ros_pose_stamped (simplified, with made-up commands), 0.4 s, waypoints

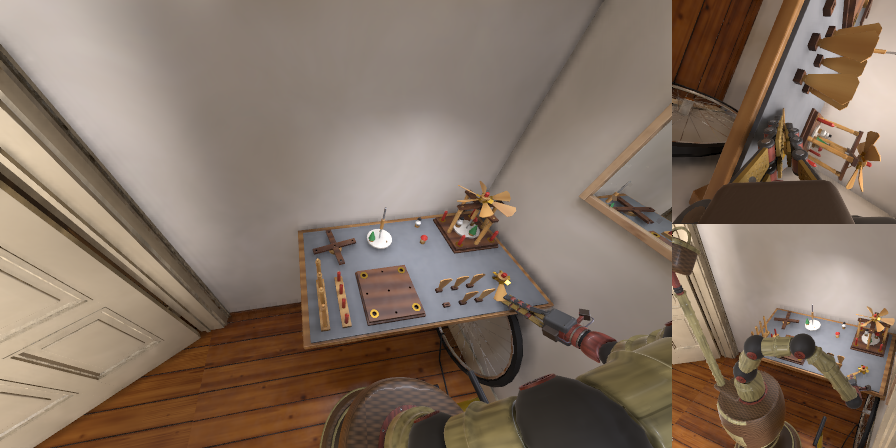R 434 -441 42, 80 34 -50, 31 49 82, 2. Base. Camera 54 186 829, 69 2 -72, 2 -100 0
pose: {position: {x: 0.4341, y: -0.4414, z: 0.0419}, orientation: {x: 0.350, y: 0.792, z: 0.365, w: 0.341}}
gripper: {position: 0.0017}
base: {forward: 0.0000, left: 0.0000, turn_left: 0.000}

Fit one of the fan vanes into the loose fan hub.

pose: {position: {x: 0.4341, y: -0.4414, z: 0.0418}, orientation: {x: 0.351, y: 0.792, z: 0.365, w: 0.341}}
gripper: {position: 0.0130}
base: {forward: 0.0001, left: 0.0000, turn_left: 0.000}
